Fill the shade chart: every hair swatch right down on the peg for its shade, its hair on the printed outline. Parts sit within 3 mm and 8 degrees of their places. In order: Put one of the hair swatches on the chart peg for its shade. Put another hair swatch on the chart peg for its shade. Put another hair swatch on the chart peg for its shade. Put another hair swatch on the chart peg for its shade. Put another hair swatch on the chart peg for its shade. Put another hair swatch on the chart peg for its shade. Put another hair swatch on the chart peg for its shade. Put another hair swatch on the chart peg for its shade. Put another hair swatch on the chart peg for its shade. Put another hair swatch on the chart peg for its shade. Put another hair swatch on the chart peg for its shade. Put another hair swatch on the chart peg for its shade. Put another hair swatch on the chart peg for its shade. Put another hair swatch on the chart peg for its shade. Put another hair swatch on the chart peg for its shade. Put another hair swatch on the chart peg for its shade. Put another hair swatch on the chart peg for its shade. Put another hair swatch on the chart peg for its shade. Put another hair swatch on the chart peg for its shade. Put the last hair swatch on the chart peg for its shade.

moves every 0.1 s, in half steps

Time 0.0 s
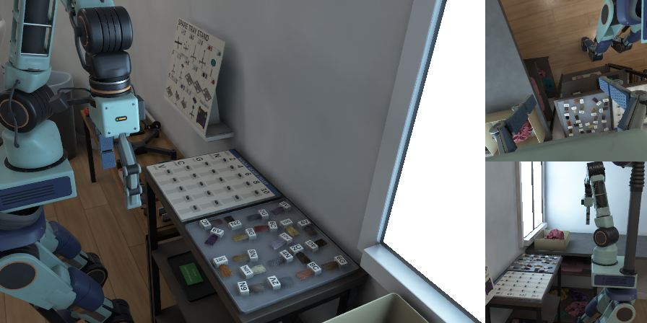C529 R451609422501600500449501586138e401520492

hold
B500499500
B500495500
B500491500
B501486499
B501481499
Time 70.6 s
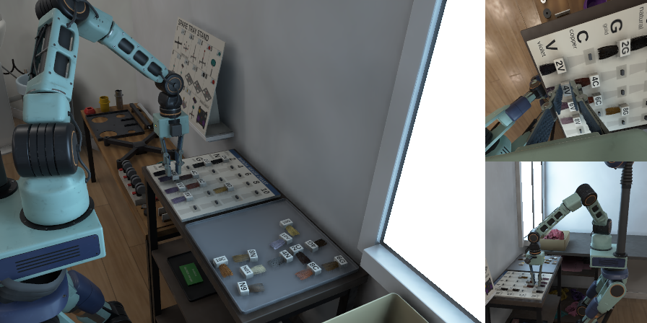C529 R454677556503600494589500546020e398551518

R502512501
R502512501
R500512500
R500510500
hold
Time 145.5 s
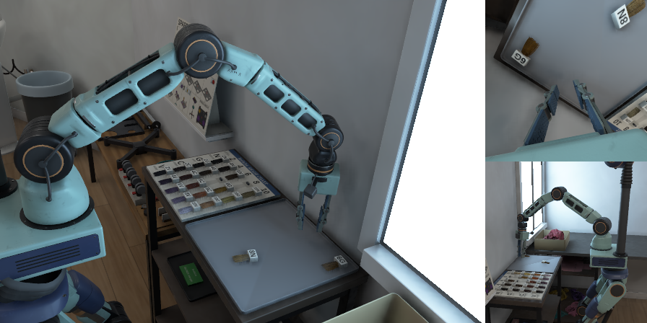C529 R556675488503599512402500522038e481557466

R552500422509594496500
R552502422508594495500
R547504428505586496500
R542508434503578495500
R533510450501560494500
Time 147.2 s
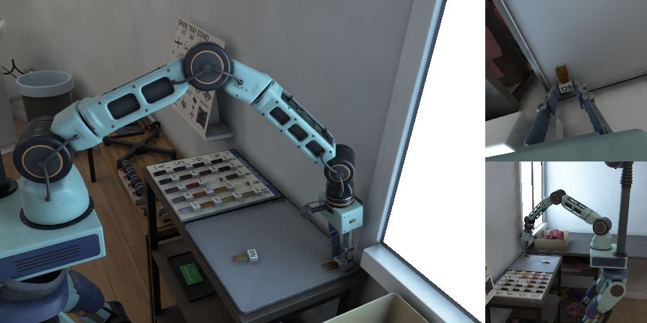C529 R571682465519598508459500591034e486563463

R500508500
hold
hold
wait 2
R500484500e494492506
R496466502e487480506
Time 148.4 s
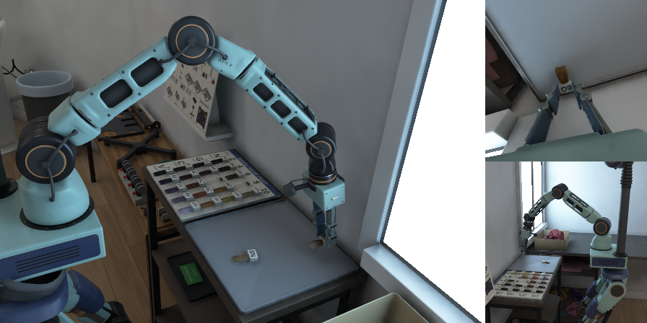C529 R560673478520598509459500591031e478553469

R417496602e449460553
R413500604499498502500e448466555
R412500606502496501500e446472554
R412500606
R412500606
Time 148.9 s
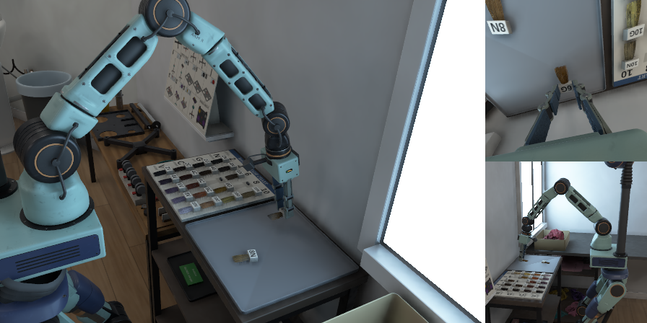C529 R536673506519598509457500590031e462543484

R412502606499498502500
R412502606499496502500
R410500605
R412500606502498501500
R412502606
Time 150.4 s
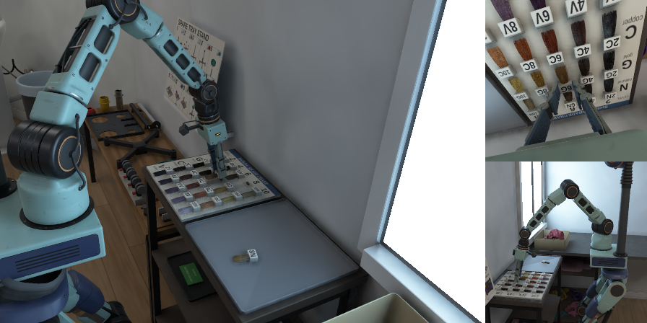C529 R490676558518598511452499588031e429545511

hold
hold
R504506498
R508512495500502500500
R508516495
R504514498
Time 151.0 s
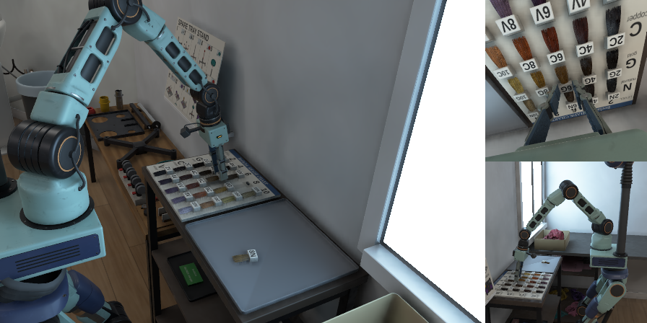C529 R491678557518598510453499588031e431546512

R500514500
R499516502
R500514500
hold
hold
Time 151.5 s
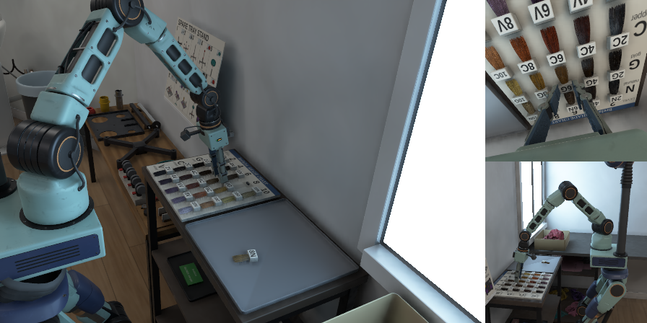C529 R491680557518598510453499588031e431547512

R500504500500500500511
hold
hold
hold
R500490500
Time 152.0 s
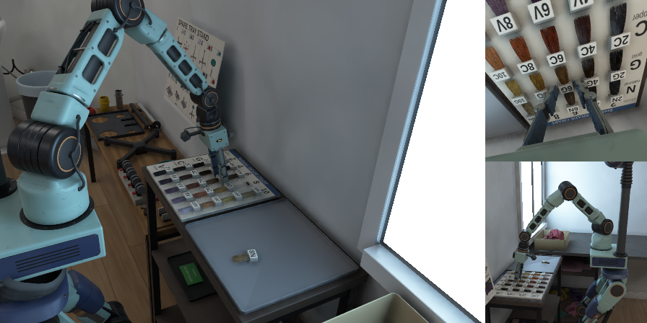C529 R491680557518598510453499588043e432547512

R500472500
R501466491499500502500
R505478477499502502500
R514490454498504503500
R519496430497506505500
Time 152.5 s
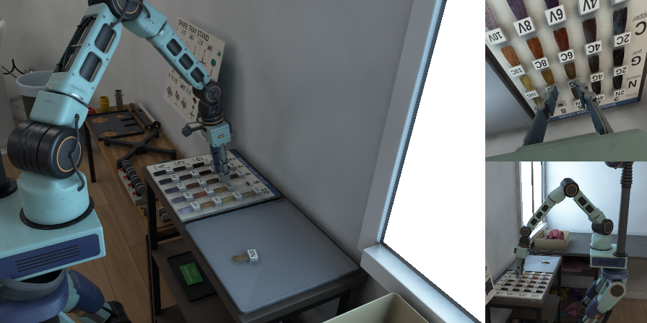C529 R493675550517598509455499589043e432543508

R524496407497508505500
R528498393497508505500
R530500385496510507500
R530502382496510510500
R529500384498510508500
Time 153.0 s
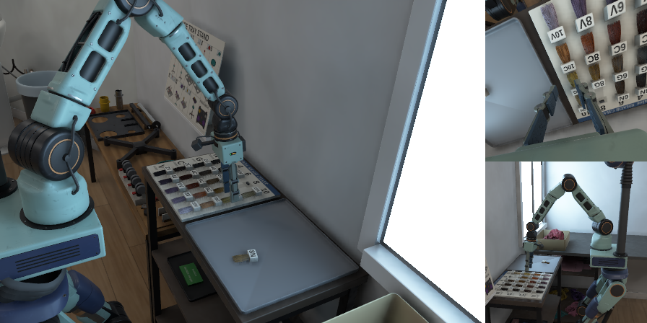C529 R501675521511599505463499593043e442537496

R531500381496510507500
R530500382496510507500e533496461
R531500381495512509500
R530500385498510508500
R531502383498510508500
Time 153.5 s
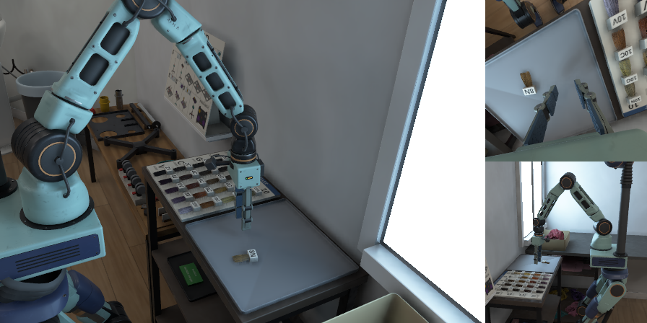C529 R510674489505600502472499596043e452535483

R527506390498510508500
R524508407497508505500
R519510427497506505500
R511512451498504503500
R507512474
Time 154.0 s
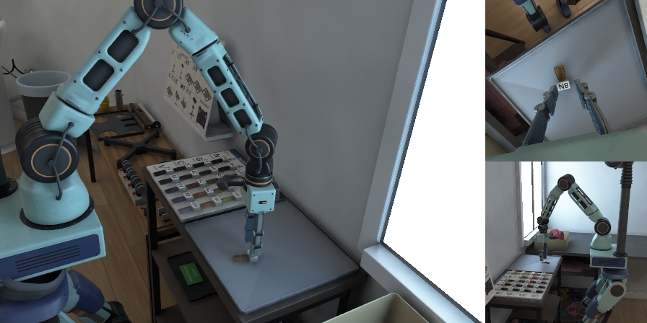C529 R516677469500600501478499597043e461538474

R504506490498502499500
hold
hold
hold
hold
R498508499
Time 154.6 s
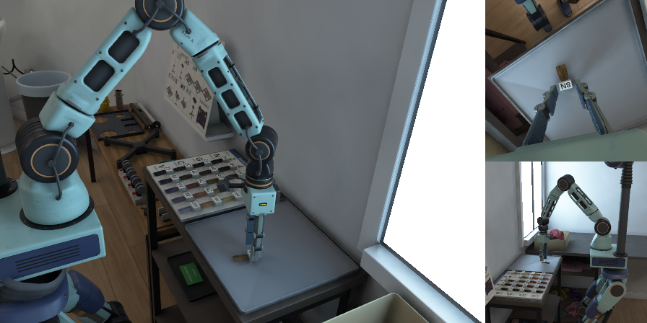C529 R516677468500600500478500598043e462538474

R499516497
R501520498
R503516499500500500460
R500512500500500500460
R500506500500500500460
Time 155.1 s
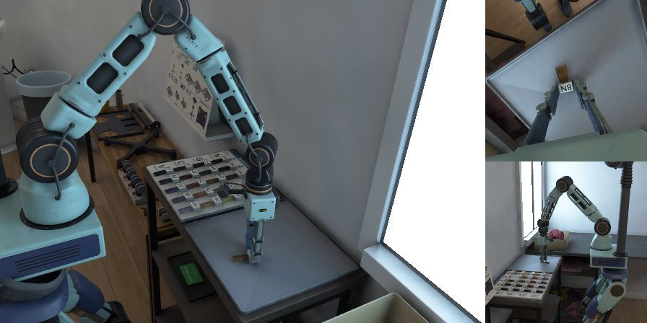C529 R516682468500600500478500598033e464540474

hold
hold
hold
hold
R500482500
R499464502
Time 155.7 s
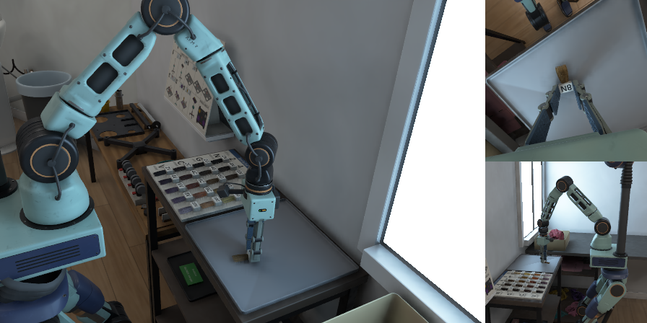C529 R516680468500600500478500598031e464540474

R498460515
R500470535500496500500
R501480564499494502500
R501486587499492502500
R500494608500490500500
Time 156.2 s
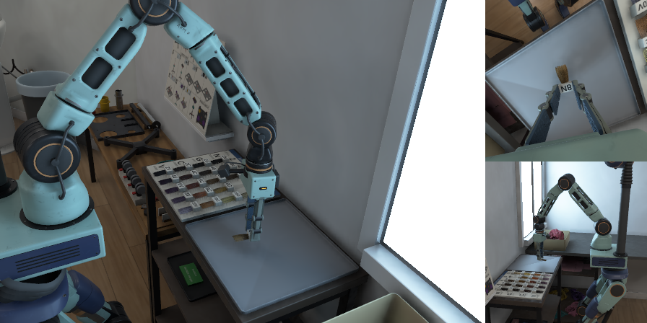C529 R516673481500600500475500597031e457537479

R499500617501488498500e483516555
R500500627501488498500
R499500628500488500500
R500500627502488501500
R499502624503490499500
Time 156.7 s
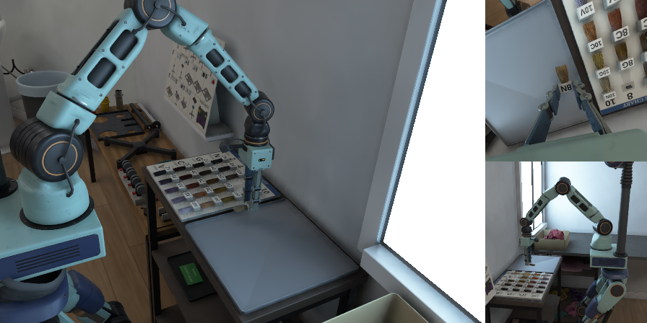C529 R515673514500600499464501593031e453543494

R500502627501490498500
R500502622500488500500
R501504610502490501500
R500508596503492499500
R498508572503494499500
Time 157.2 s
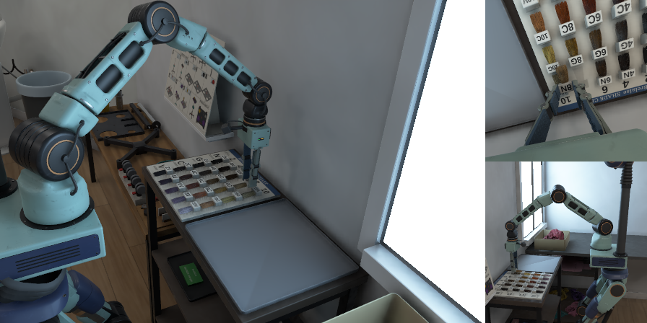C529 R514674545499600499455500589031e452554507

R500508549501494498500
R501508529
R501508517
R499504509
hold
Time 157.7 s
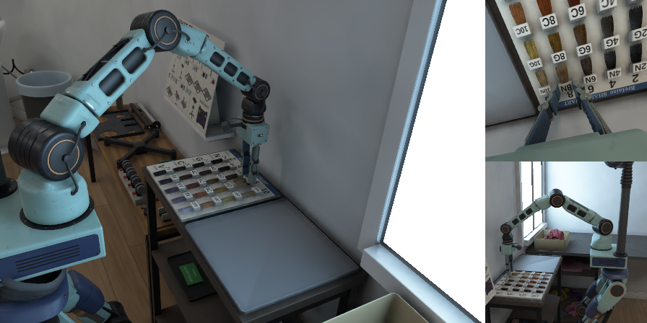C529 R514676553500600500453500588031e453559510

R500500500
hold
hold
hold
R499506502
R501514503
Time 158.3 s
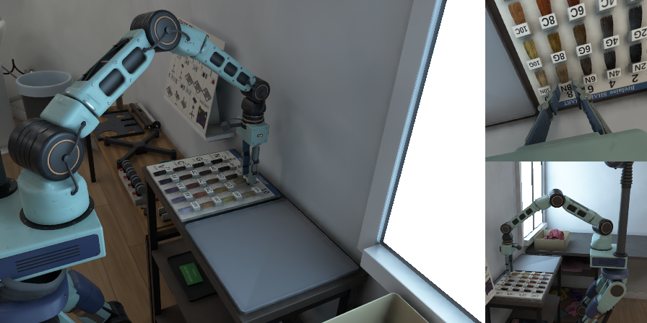C529 R514676553500600500453500588031e453559511

R501518503
R500516500
R500512500
R500514500
R500508500
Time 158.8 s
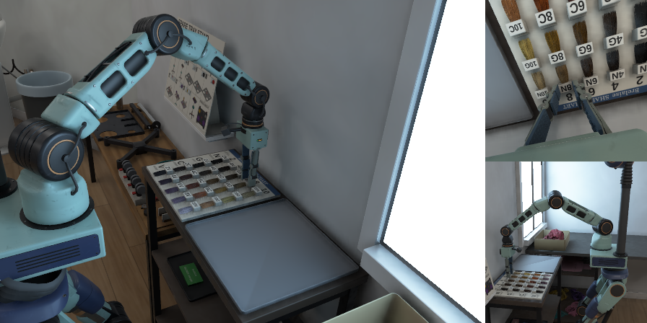C529 R514680554500600500453500588031e454561511

hold
hold
R500506500500498500511
hold
hold
hold
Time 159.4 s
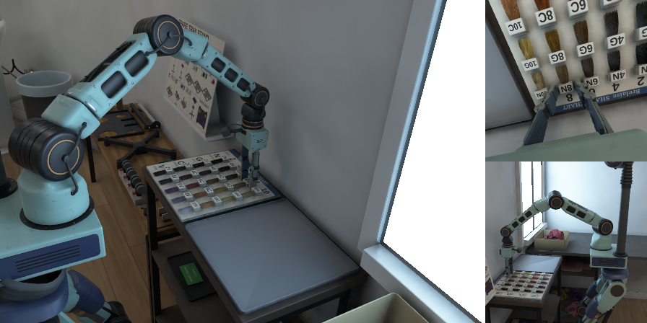C529 R514681554500600500452500588042e454562511

R500488500
R500472500
R499464490500502500500
R500468474500506500500e487474490
R498466450500510500500
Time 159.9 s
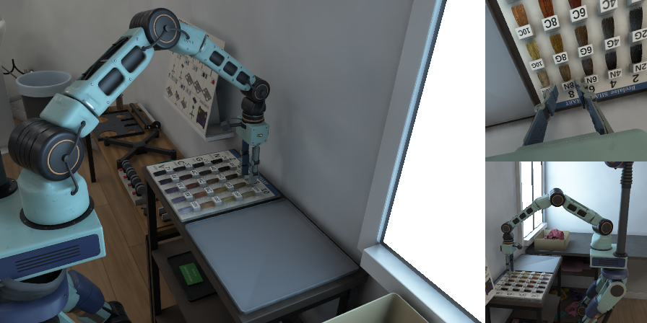C529 R514674551500600500454500589042e452557510

R495456427499514502500
R495446401499520502540
R495442382500522500540
R492444375500524500540
R494450372499526502540
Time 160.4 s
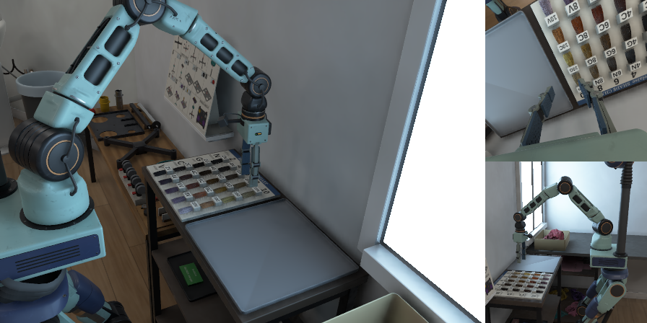C529 R513660524501600501471499596066e447539495

R494456372498526503534
R495462370497524501500
R492468371497524501500
R492476375499524502500e485474456
R494484379499524502500
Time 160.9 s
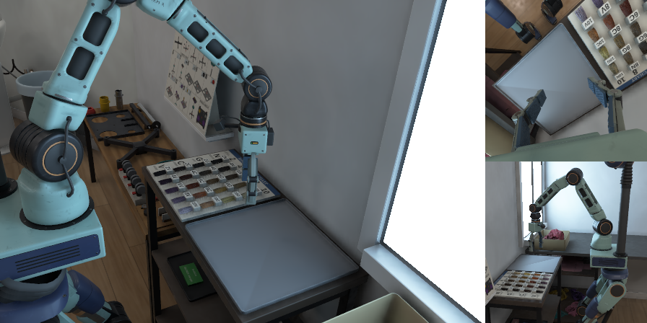C529 R512651490500600501494499600100e442528479

R494490395497520501500
R497494421497516501500
R497498447497510501500
R500500469499506502500
hold
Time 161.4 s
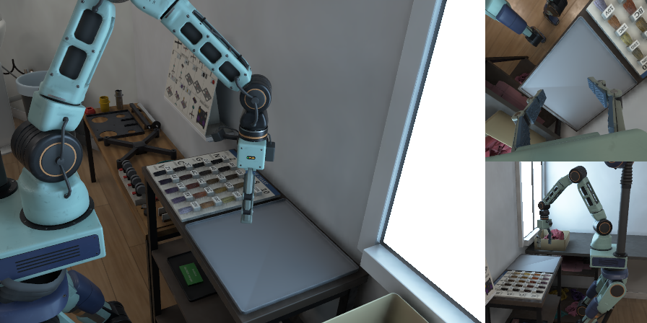C529 R511649470500600501507499600100e441525472

hold
hold
hold
hold
hold
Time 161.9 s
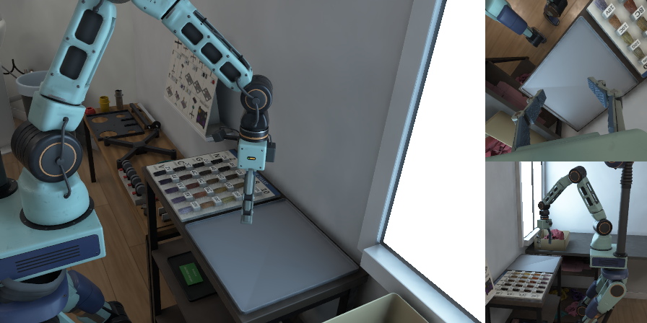C529 R511649470500600500507500600100e442526472

hold
hold
hold
hold
hold
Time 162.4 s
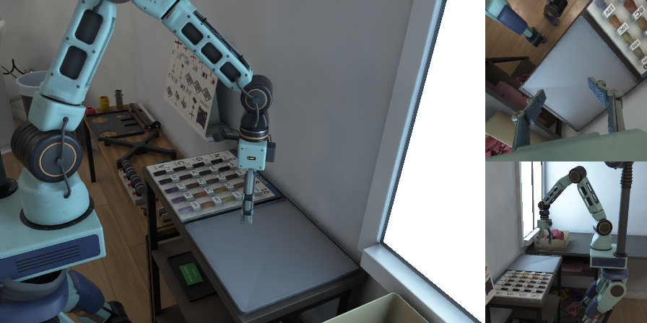C529 R511649470500600500507500600100e442526472

done
